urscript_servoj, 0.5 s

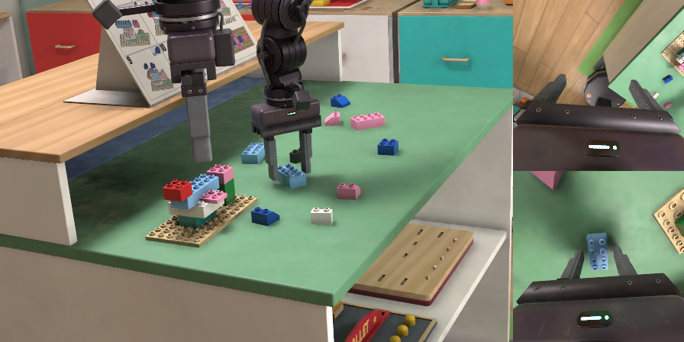R joints 94 37 -126 90 -56 3 20, 482 -223 24, 0 0 -100, 83 55 0, 52. L joints 126 46 -128 97 -77 22 151, 492 282 247, 0 0 -100, 26 -97 0, 110. Torso joints 715. Base. Camera 241 1167 519, 20 -92 -33, -98 -18 -8
servoj([1.6369, 0.6402, -2.2031, 1.5670, -0.9850, 0.0593, 0.3417]) # right
rq_move(135) # right
servoj([2.1921, 0.8089, -2.2264, 1.7008, -1.3388, 0.3911, 2.6294]) # left
rq_move(0) # left
set_torso([0.715])
set_base([0.000, 0.000, 0.0000])

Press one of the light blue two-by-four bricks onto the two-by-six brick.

servoj([1.6203, 0.6344, -2.2047, 1.5551, -0.9736, 0.0520, 0.3388]) # right
rq_move(223) # right
set_base([0.000, 0.000, -0.0003])
